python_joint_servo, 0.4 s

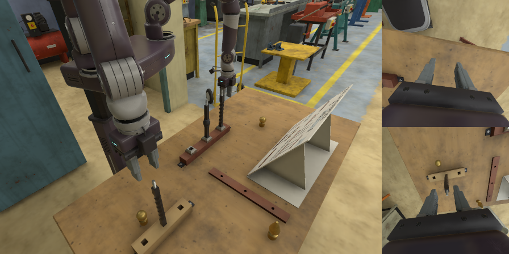R joints 37 20 34 102 0 24 -18, 338 -398 261, 1 -1 -100, 34 94 0, 40. L joints 30 50 42 88 -22 -1 -27, 330 341 67, 0 -1 -100, 33 94 -1, 48. Torso joints 879. Base. Camera 588 -657 629, -35 72 -60, 92 40 -5
right.servo_j([0.649, 0.343, 0.594, 1.783, 0.004, 0.411, -0.307])
right.gripper.move(0.040)
left.servo_j([0.519, 0.876, 0.740, 1.541, -0.386, -0.013, -0.474])
left.gripper.move(0.048)
torso.move(0.879)
base.move(0.000, 0.000, 0.000)

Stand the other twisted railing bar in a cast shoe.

right.servo_j([0.627, 0.518, 0.616, 1.650, -0.002, 0.347, -0.280])
right.gripper.move(0.034)
left.servo_j([0.520, 0.876, 0.740, 1.542, -0.387, -0.014, -0.475])
